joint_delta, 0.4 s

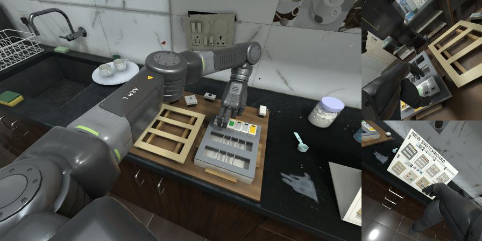R joints -32 69 69 120 91 -90 -1, 309 -465 224, 0 0 -100, 97 24 0, 96, tips 15 -12 123, 21 106 124, 4 106 125, -13 107 122, -28 104 102. L joints 90 18 -97 38 117 -114 -140, 521 208 88, -1 0 -100, 96 28 -1, 56, tips 15 -11 124, 24 -82 126, 6 -82 125, -10 -40 60, -22 -40 54. Torso joints 307. Base. Head 38 44. Camera 71 48 540, 54 44 -72, 61 -79 -2

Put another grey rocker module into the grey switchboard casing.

R500500500501500500500500t500500500i500500500m500500500r500500500l500500500 L521660488694512518531499t500499500i500499500m501501500r500500503l501500503 B500500500 E500500
